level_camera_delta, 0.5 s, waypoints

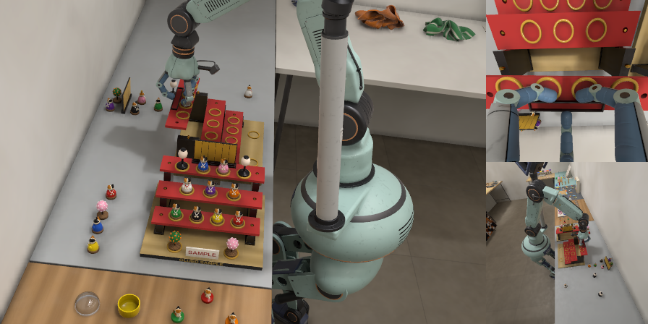R -78 906 1360, -1 100 -1, -56 -1 -83, 32, tips 0 -25 132, 21 11 132, -21 12 132. Base. Camera 1808, 7 63 77, 99 -11 0

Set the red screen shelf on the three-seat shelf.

R528518500500500499486t500505497i492499496m509494494 B500500500
